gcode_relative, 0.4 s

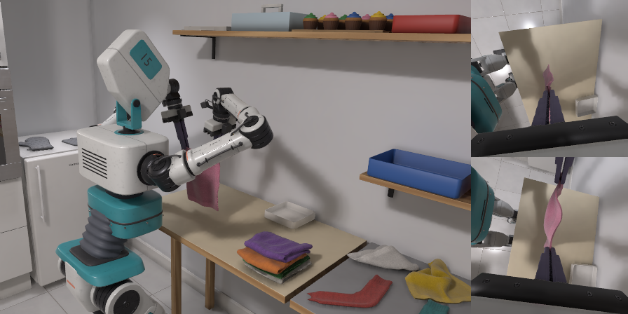R 390 -114 1078, 13 24 -96, 99 -1 13, 3. L 392 87 1079, 12 -24 -96, 99 -1 12, 4. Base. Camera -655 -1190 1514, 70 65 -28, 69 -72 4

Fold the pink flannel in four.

T1 G91 G1 X-15.5 Y-26.5 Z-13.8 A0.1 B0.8 C-0.2 S0.0
T2 G91 G1 X-15.1 Y-22.2 Z-14.1 A-0.4 B0.9 C-0.1 S0.0
